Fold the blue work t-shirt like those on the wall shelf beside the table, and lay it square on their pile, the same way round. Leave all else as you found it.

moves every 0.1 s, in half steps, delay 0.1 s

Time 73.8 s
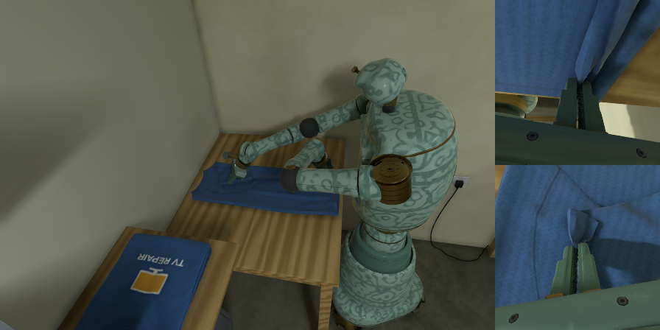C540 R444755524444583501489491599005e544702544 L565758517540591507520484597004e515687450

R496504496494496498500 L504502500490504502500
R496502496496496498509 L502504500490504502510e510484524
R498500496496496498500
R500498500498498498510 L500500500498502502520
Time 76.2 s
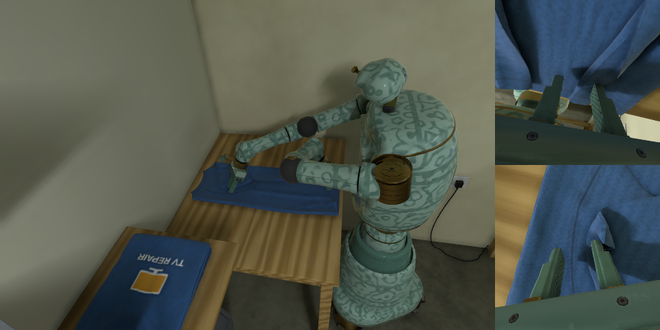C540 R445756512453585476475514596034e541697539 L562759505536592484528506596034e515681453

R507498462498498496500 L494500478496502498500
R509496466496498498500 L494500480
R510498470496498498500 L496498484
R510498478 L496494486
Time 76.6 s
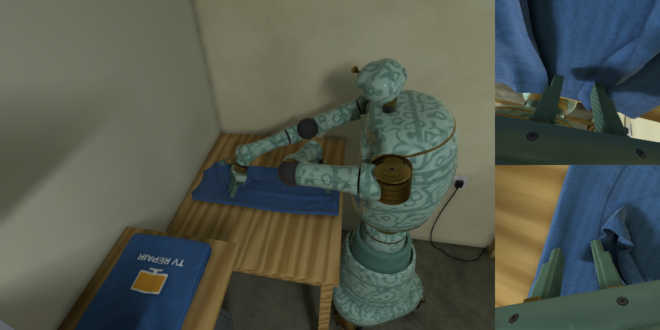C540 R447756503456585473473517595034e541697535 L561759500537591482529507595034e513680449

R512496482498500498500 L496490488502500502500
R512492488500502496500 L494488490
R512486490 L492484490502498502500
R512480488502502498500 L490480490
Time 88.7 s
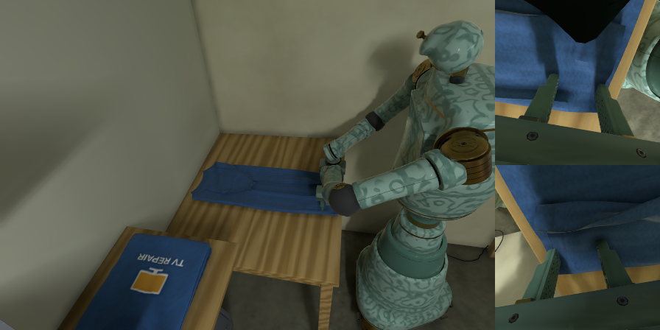C540 R566761517505598520404500527045e619707552 L555762474503599510597500475045e547671405

R494504504500500500495 L494504502500500500495
R494504504 L494504502
R494504504502500500496 L494504500500500502495
R494504502 L492504500
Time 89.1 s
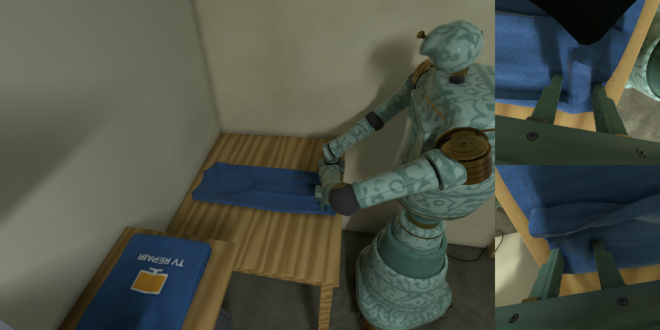C540 R565761517505598519404500526036e619707552 L554762474503599510597499475036e547671406

R494504502500500500495 L492504500500500500496
R494504502 L492504502
R494504504500500500495 L494506502500500500495
R492504504 L494506500
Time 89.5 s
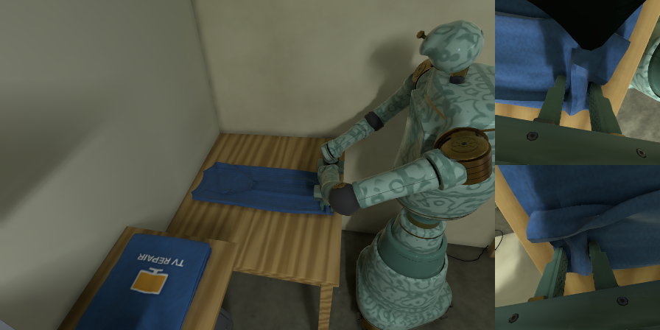C540 R564761517506598519404500526027e618707551 L553762474503599510597500475027e547671406

R492504502500500502495 L494504500500500502495
R494504502 L492504500
R494504502502500500495 L492506500500500500495
R494504504 L492506500
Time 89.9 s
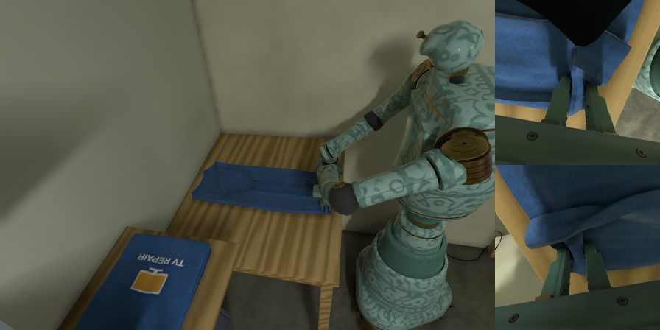C540 R562761518505598519404500526018e617707551 L552762475502599510597500475019e547671406

R494504502500500500493 L492504500500500500493
R492504504500500500493 L492504502500500502493
R494504504 L492506502
R496504502
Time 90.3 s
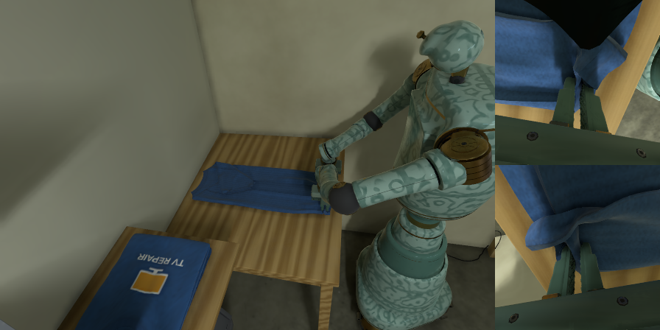C540 R561761518505598520403500526009e616706551 L551762475503599510597500475008e547671406

L496504500
R498504502
hold
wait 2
R506490500 L504490496500502500500
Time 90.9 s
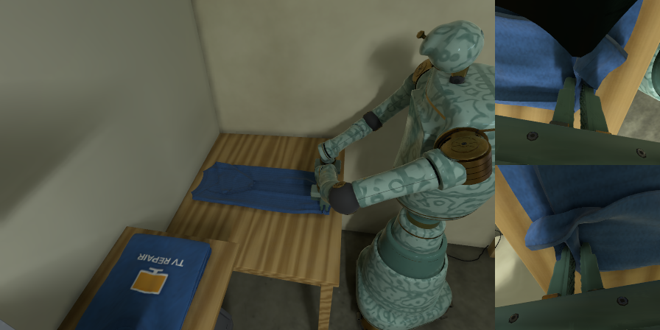C540 R560761518505598520404500526009e616706551 L550762475502599510597500475008e547671407

R512476500 L508476494
R514466498 L512466494
R516462496 L516462496
R516460496 L518460494
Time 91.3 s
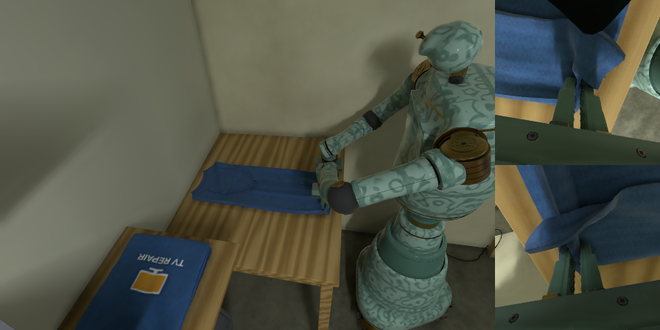C540 R562756518505598520404500526009e617706552 L551758474502599510597500474008e546669405

R516460496e488480524 L516460494
R516458496500500500500e477468534 L516460494
R518458496500500502500e473458540 L518458494
R518458494e471454538 L518456496500502502500
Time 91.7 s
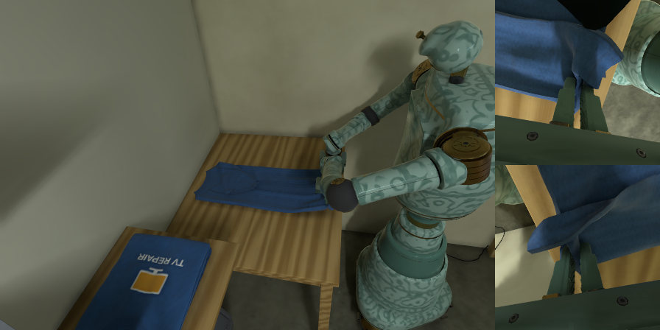C540 R566748517505598520403499526009e614702557 L555749473502599510597500474008e545663403

R520456494502500502500e469450534 L520456494
R520454494e469450532 L520456494502500502500
R520454494500500502500e474454526 L520454494502500504500
R520454494500500502500 L522454494
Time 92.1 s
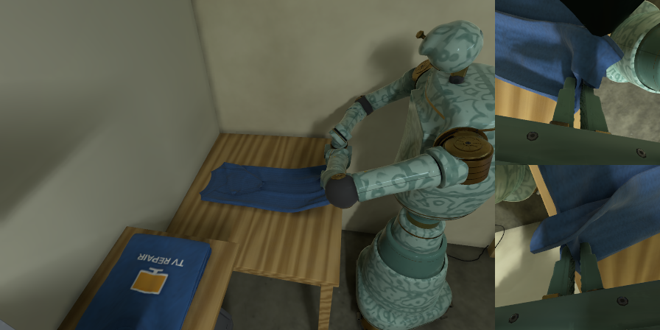C540 R570739516503598521403497526009e609692565 L559740472501599511596502474008e543657401

R520452494500500502500 L522454494500500502500
R520452494500500502500e470444520 L522454494500500504500
R520452492500502502500e470442516 L522452494
R520450494502502502500e474448512 L520452494500500502500
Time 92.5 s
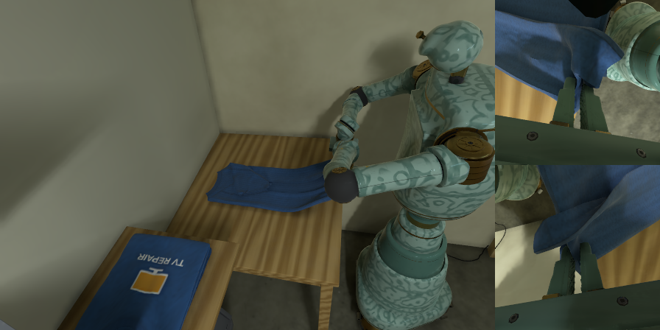C540 R574729515500598521404495526009e603682569 L563730471498599512596505474008e542650400

R520450494502500502500 L520452494500500502500
R520452494500500502500 L520452494500500504500
R520452494500500502500 L520450494502500504500
R518450496502500504500 L520452496502500504500
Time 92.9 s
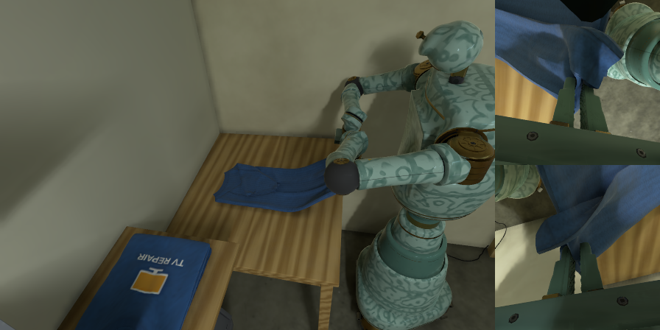C540 R578719514498598522404492526009e599671572 L567720470496599512596507474008e542642400

R518450494502500504500 L518452494
R516450494502500504500 L518452494500500504500
R516452496e486456500 L516450496500500504500
R516452496500500504500 L516450496502500504500
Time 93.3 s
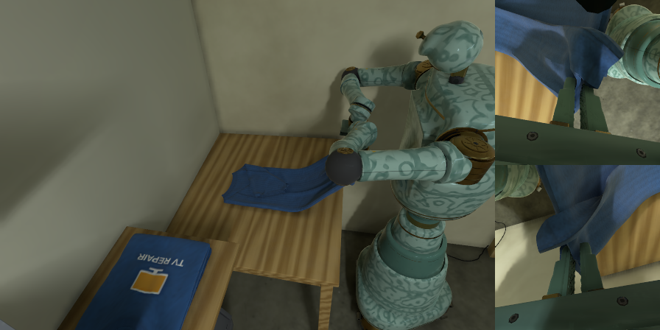C540 R582708513495597523404489526009e594660572 L571709469493599513596510474008e543634400

R514452496500500504500 L516452496502500504500
R514452494502500504500 L514454496500500504500
R514454494502500504500 L514454496500500504500
R514454496502500504500 L514454496502500504500
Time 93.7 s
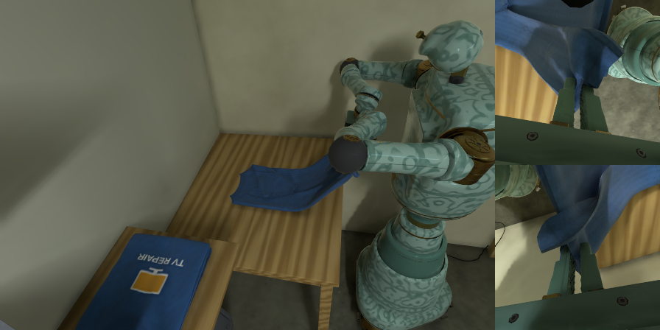C540 R585698512492597523404486526009e592650572 L574699468490599514596514474008e544624401

R512454496502500504500e494438492 L514454496502500504500
R512456496e498438494 L512456498500500504500
R512458496500500504500e502448496 L512458498500500504500
R510458498500500504500 L512458498502500504500
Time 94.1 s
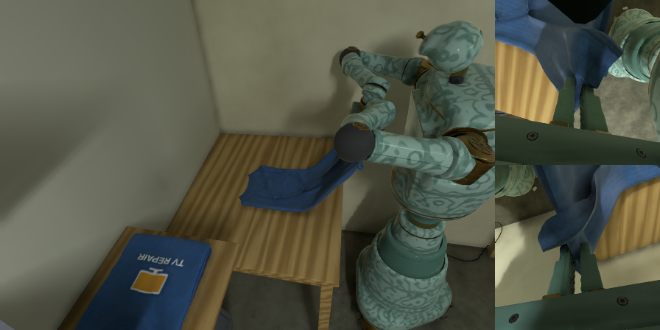C540 R588688511489596525405483526009e591634570 L577689467486598515595517474008e548613400

R510460498502500504500 L510460496502500504500
R510460496 L510462496500500504500
R508464496502500502500 L508466498500500504500
R504478498 L506478500
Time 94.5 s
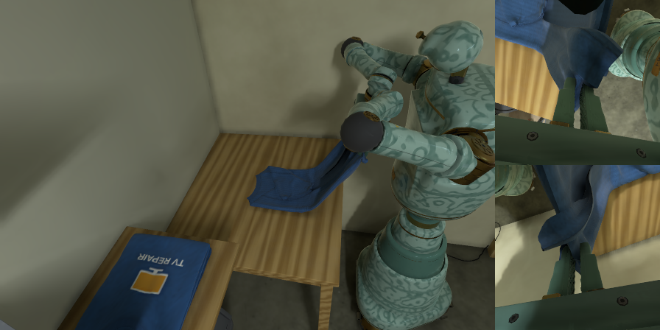C540 R590680511486596525405480525009e592627569 L579681467484597515595520474008e550608399

hold
L500498500
hold
hold
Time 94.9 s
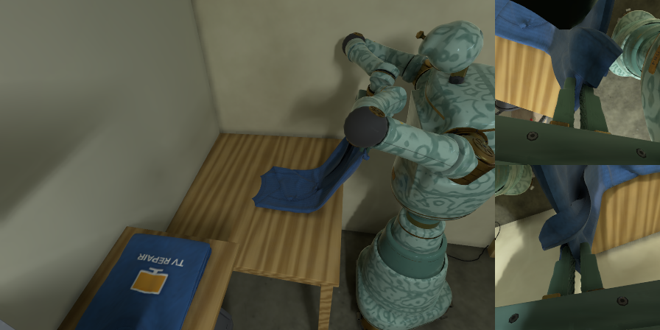C540 R590677511486596526406479525009e592624569 L579678467483597516594521474008e552605399

hold
hold
hold
hold
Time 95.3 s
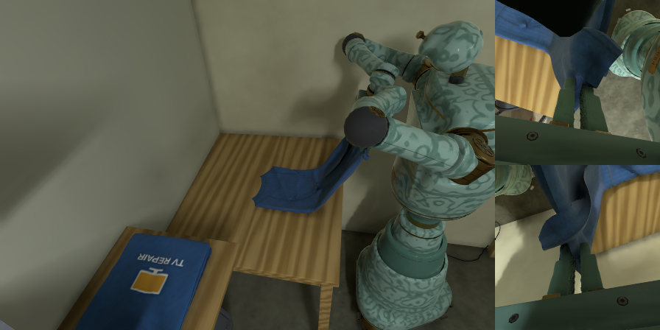C540 R590678511486596526406479525009e592624569 L579678467483597516594521474008e552605399

hold
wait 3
R502498500500500502500
hold
hold
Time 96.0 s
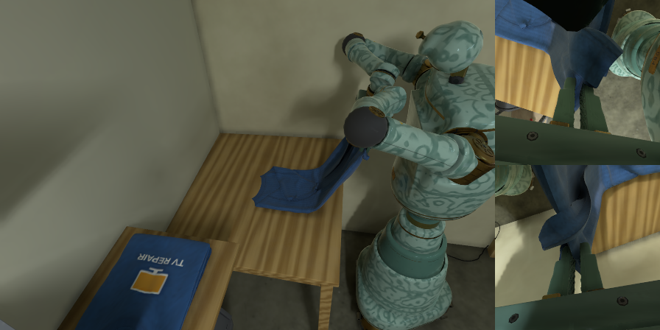C540 R590677511485596526406479525009e592624569 L579678467483597516594521474008e552605399

R500500500
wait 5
B496500500
B483500500
B468500500
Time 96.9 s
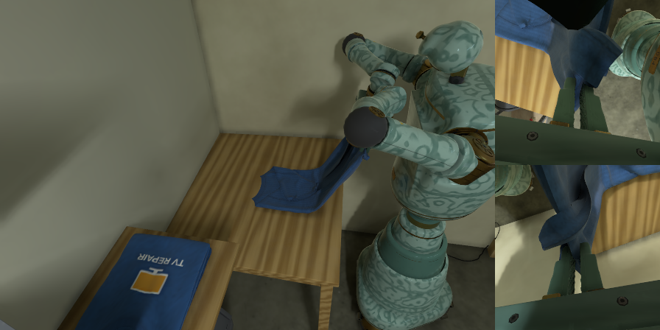C540 R591678511486596526406479525009e593624569 L580679466483597516594520474008e552605399

B458500500
L512496496 B459500500
B469500500
B485500500
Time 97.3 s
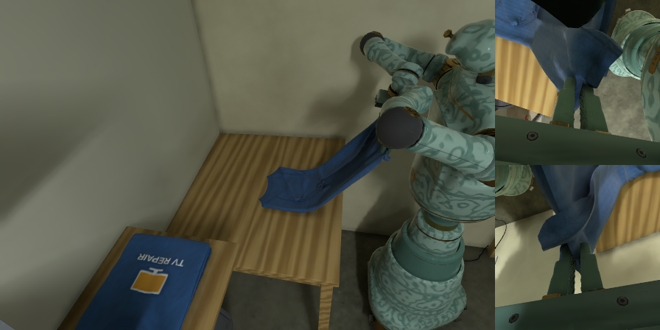C540 R610677505485595526406478525009e610624564 L599678461482597516594521474008e570605394

hold
hold
hold
hold
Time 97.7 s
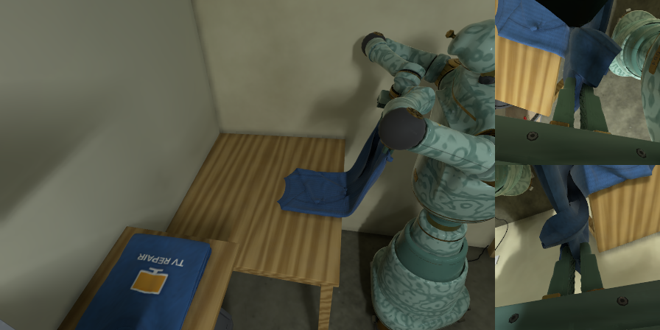C540 R608678506486596526406479525009e611624564 L597679462483597515594520474008e570606394

hold
hold
hold
hold
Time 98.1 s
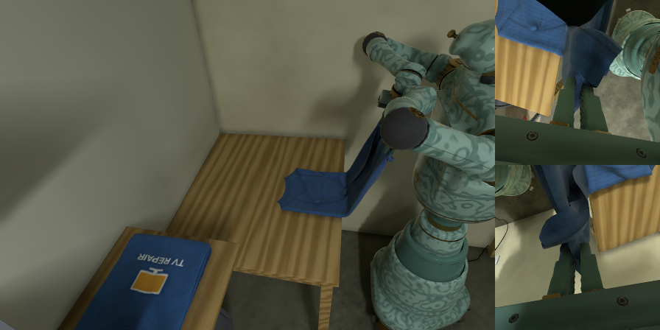C540 R609678506485596526406479525009e611624564 L598678462483597516594521474008e570605394

hold
hold
hold
hold
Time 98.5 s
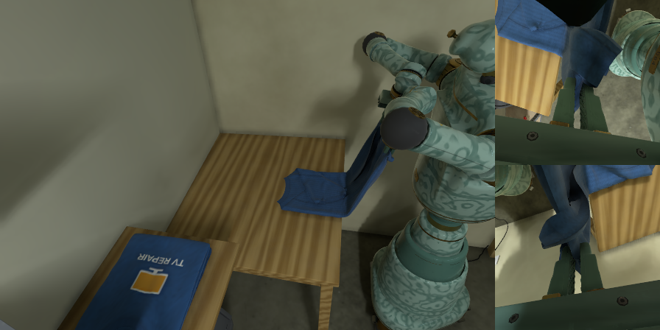C540 R609678506485596526406479525009e611624564 L598678462483597516594521474008e570606394

hold
hold
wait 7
B503500500
B507500500
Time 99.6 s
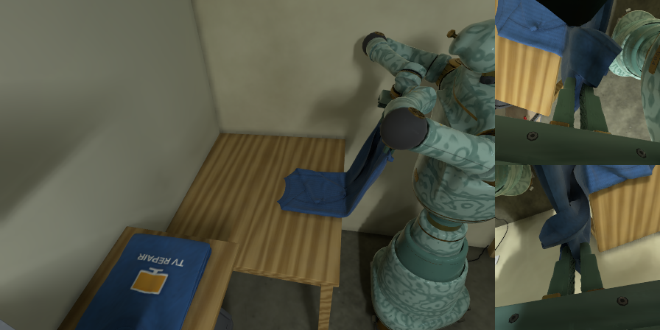C540 R609678506485596526406479525009e611624564 L598678462483597516594521474008e570606394

B513500500
B518500500
B522500500
B524500500
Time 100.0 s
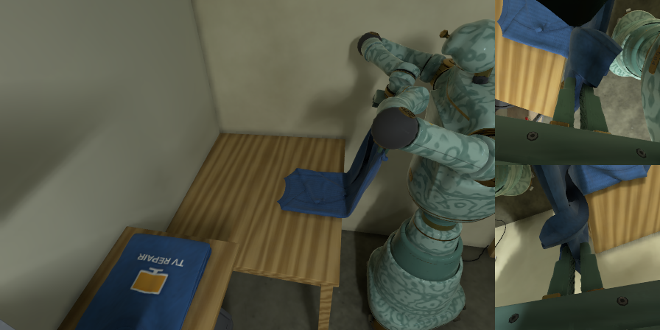C540 R603678507485596526406479525009e606624565 L592678463483597516594521474008e566605395

B526500500
B527500500
B528500500
B526500500
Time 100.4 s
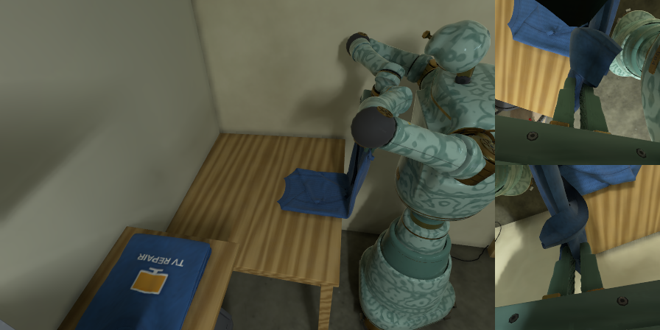C540 R591678510485596526406479525009e593624569 L580678466483597516594521474008e552605399

B524500499
B521500499
B516500500
B511500500
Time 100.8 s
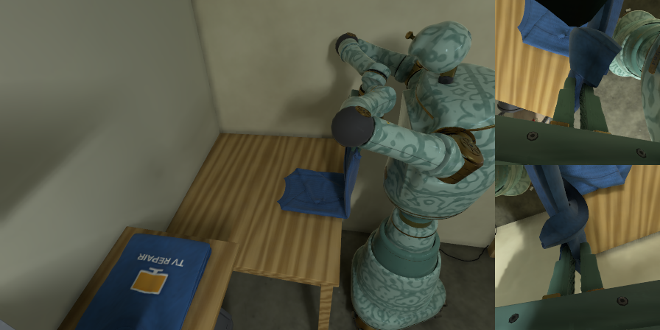C540 R583678513485596526406479526009e586624571 L572678469483597516594521474008e545606401

hold
hold
hold
hold
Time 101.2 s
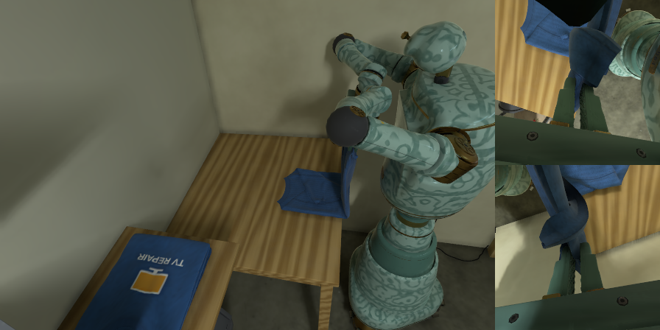C540 R581678513485596526406479526009e583624571 L570678469483597516594521474008e542606401

hold
hold
hold
hold
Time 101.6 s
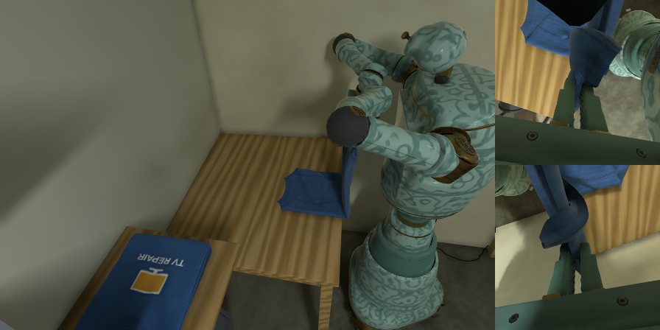C540 R581678513485596526406479526009e583624571 L570678469483597516594521474008e542606401

R492512504500500498500 L494512504500500498500
R484528506498500496500 L484528508498500496500
R478536508498500494500 L478536510498500496500
R476534510 L476534510498500496500
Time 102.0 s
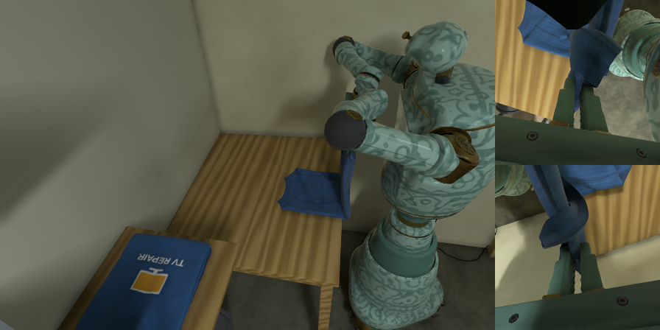C540 R579681514488596525405481526009e583628572 L568682470485598515595519474008e541608402

R476534510500500496500 L476534508500500494500
R476536508498500494500 L476536508500500494500
R472538508498500494500e504552512 L472538508498500496500
R470536510498500496500e504554506 L470536510498500496500
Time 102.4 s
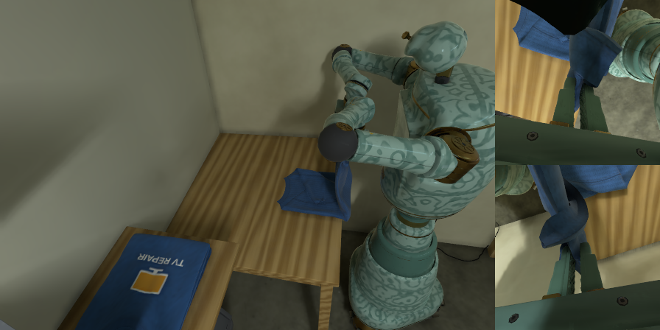C540 R574689516492597524405486526009e583637575 L563690472489598514596514474008e538617402

R468536509 L470536510
R468536509500500498500 L468536507500500498500
R466536509500500498500 L466536507500500498500
R464536509498500498500 L464536509500500496500
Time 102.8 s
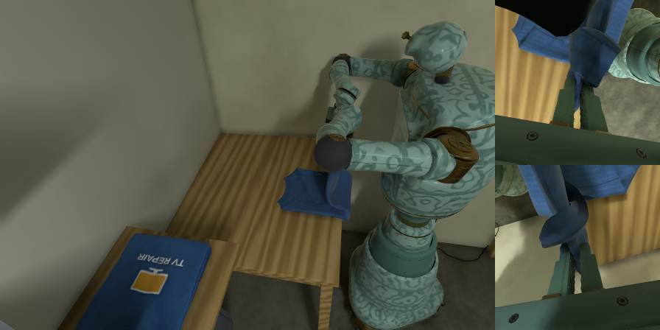C540 R567697518494597524404488526009e584647576 L556698474491599513596512474008e535624402

R462536509498500498500 L462536511
R462538509498500496500 L462536511498500498500
R462538509 L462536509498500498500
R462538509500498498500e504546490 L462538509500500496500
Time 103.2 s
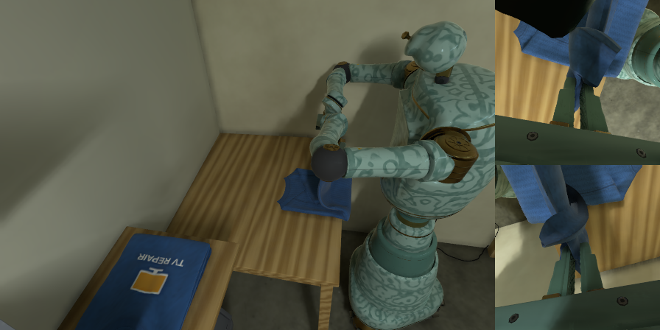C540 R558705520497597522404491526009e585656576 L548706476494599512596509474008e534632402

R462538509500498498500e504546488 L462538509
R464540509500500498500e506546488 L464538509500500498500
R464540509 L464540509500500498500
R464542509498500500500 L464540509
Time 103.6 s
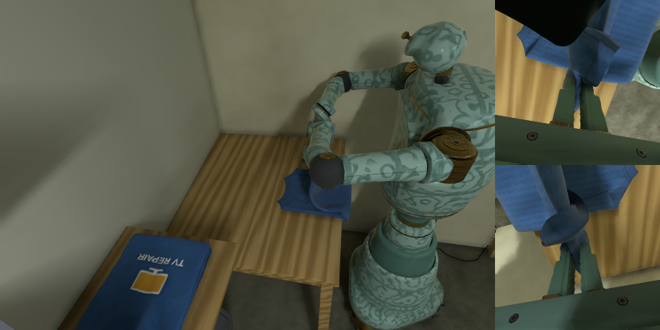C540 R550714522500598522404494526009e586665573 L539715478496599512596507474008e533639403

R464542509 L464540509500500498500
R464540509500500500500 L464540509
R466540509 L464540509
R466540509500500500500 L466540509500500500500
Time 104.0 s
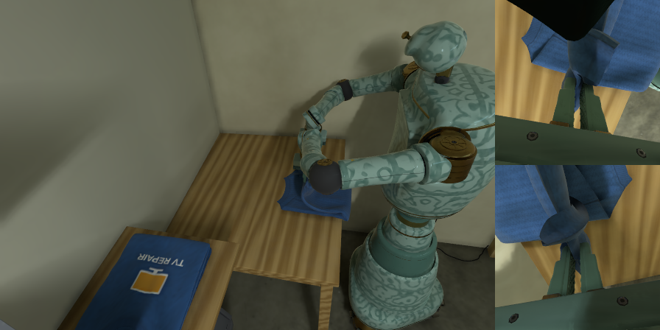C540 R542723524500598522404495526009e587674570 L531724481498599511596505474008e533647405

R468540507 L468540509
R468540507500500498500e502536472 L468540509
R470540508 L468540507500500500500
R470542508 L470540508500500498500
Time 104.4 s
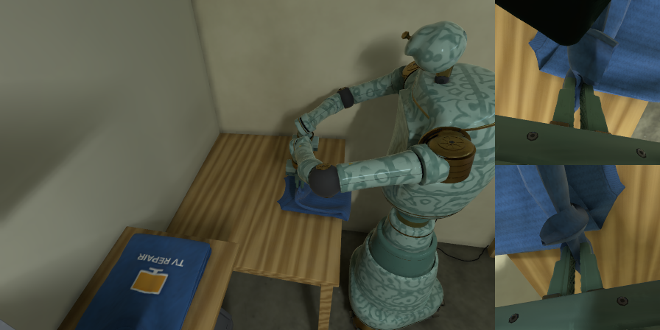C540 R535731526502598522404496526009e587681565 L524733483498599511596504474008e534653408

R472540506 L472538508
R472538506 L474538508
R474538506 L474538506
R476538506 L476536508
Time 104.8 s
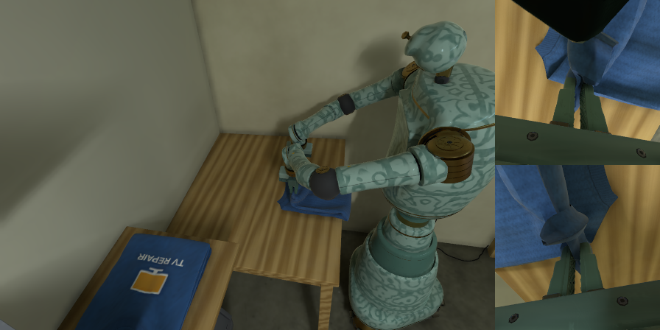C540 R529740528502598522404496526009e587686559 L518741484500599511596503474008e535660412

R478536506 L476536506
R478534506 L480536506
R478534506 L480534506
R482532504 L482530506
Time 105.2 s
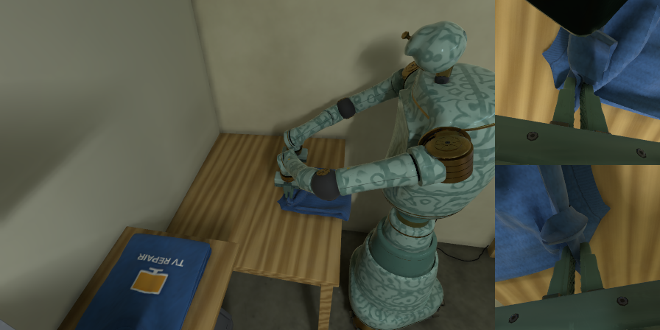C540 R524748530502598522404496526009e586688554 L513749485500599511596503474008e537666416

R490520502 L488520502
hold
hold
R500498500498500500500 L502498500
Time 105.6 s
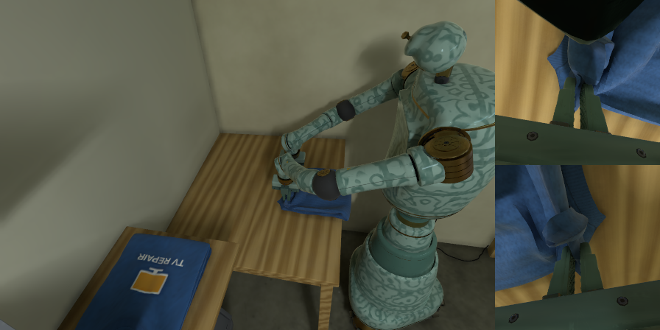C540 R522752530502598522404496526009e585688551 L511753486499599511596504474008e538669419

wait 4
R502500500
hold
hold
hold
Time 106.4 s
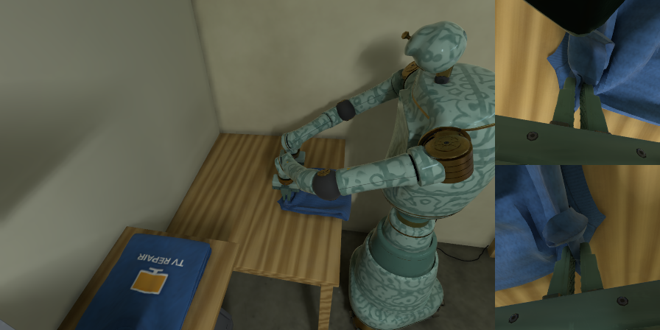C540 R522752530502598521404496526009e585688551 L511753486499599511596504474008e538669419

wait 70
R504486498 L504486498
R508472498 L508474498
R510464498 L510466496
R512466496 L512464496
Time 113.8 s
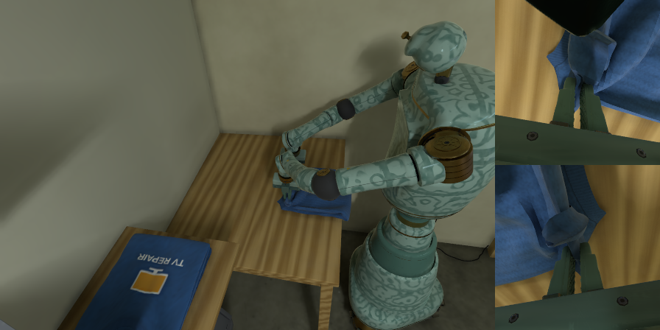C540 R523748530502598521404496526009e585688553 L512749486499599511596504474008e537667418

R514466496 L512466494
R514466494 L514466494
R516466496 L518468494498500498500
R520468494502500498500 L520468494
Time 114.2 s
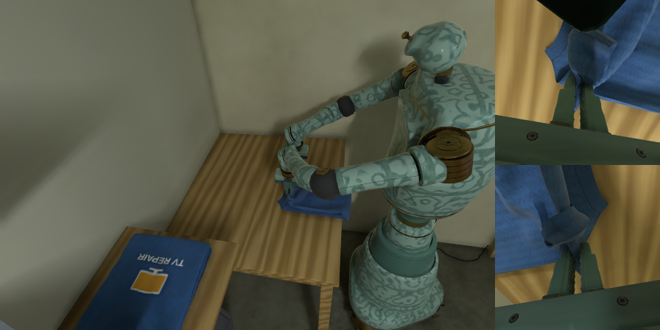C540 R526741529501598521404496526009e586686556 L515742485499599511597504474008e536663414

R524468494 L524468494
R528468492 L528468492
R536468491 L536468491500500500500
R542466489 L542468489e494468480
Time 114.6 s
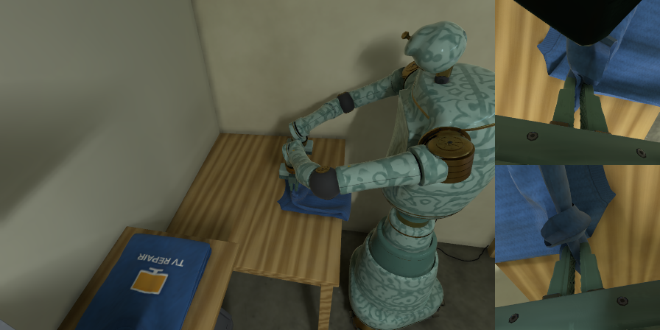C540 R531735527502598521403496526009e587684560 L520736483499599511597503474008e534658411

R544466489 L546468489
R544470489 L544470489
R540476489 L540474489
R534478491 L536480491
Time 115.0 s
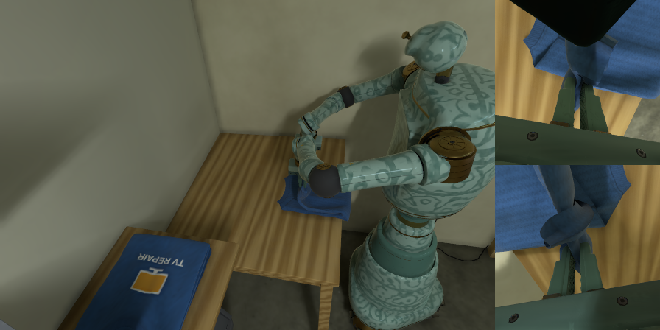C540 R540728525502598522403496526009e588680566 L529729481499599511597504474008e533652407

R524484492 L524486492
R514494496 L512494496
R502510498 L502510500
R494524502e508526490 L496526502
